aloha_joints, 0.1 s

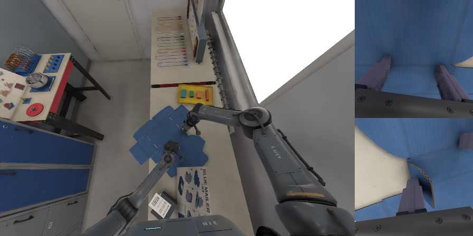R joints 68 13 -120 61 -42 8 105, 480 -88 53, -8 22 -97, -60 77 22, 0. L joints -2 1 -42 82 20 -78 52, 340 24 17, 6 3 -100, -49 87 0, 85. Torso joints 666. Base. Head -4 67. Camera 218 -4 925, 39 -3 -92, -7 -100 0
[-0.029, 0.015, -0.734, 1.424, 0.342, -1.356, 0.914, 0.91, 1.189, 0.235, -2.098, 1.064, -0.740, 0.144, 1.830, 0.00, 0.666, 0.000, 0.000, 0.000, -0.072, 1.174]

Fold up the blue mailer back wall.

[-0.024, 0.014, -0.741, 1.413, 0.346, -1.355, 0.918, 0.91, 1.249, 0.259, -2.096, 1.147, -0.824, 0.082, 1.879, 0.01, 0.666, 0.000, 0.000, 0.000, -0.072, 1.174]
